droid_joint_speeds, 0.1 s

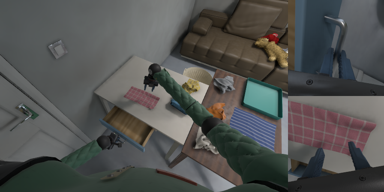R joints 37 11 -48 78 -138 91 42, 792 36 890, -3 16 -99, 2 -99 -16, 51. L joints -16 41 -35 108 13 -45 110, 428 246 686, 40 -21 -89, -80 39 -45, 12. Torso joints 938. Base. Head 6 53. Camera 135 11 1688, 59 6 -81, 10 -100 0

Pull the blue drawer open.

[0.00, 0.00, 0.00, -0.01, 0.00, 0.00, 0.00, 0.54, -0.04, 0.05, -0.02, 0.03, -0.03, 0.03, 0.06, 1.00, -0.002, 0.000, 0.000, 0.00, 0.00, 0.00]
